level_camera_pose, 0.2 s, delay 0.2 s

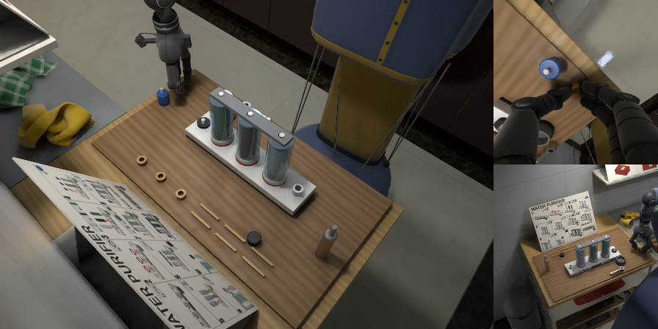R -157 711 777, 7 100 1, 4 -1 100, 17, tips 0 -20 176, 15 20 178, -15 19 178. Camera 760, 3 82 58, 100 -4 0
R461678444507600501504499600017t500500500i500500500m500500500

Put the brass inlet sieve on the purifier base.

R461678444507600500504499600006t500506500i500494500m500494500
